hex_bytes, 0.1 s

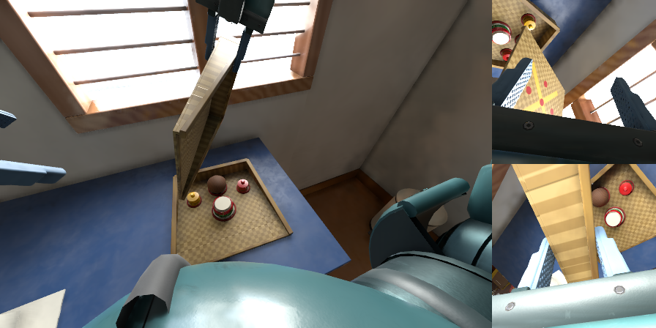R -44 107 394, -32 93 19, 93 34 -13, 45. L -280 147 176, -7 80 59, -71 -46 54, 92. Base. Camera 537, 0 71 70, 100 0 0

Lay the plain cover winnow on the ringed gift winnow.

7ED85483489D79F765AE38737948DD8B6873797225800800800
